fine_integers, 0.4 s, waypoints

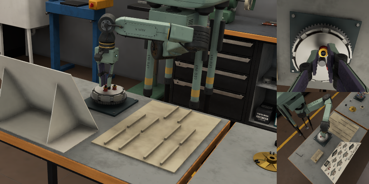R 650 -51 102, 0 0 -100, 13 -99 0, 16. Base. Camera 1826 771 655, -80 -45 -38, -51 86 5
64986,-5104,10222,31320,2085,-8,1597,0,0,0

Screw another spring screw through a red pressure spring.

64916,-5181,10039,26699,16549,3,1600,-29,32,2
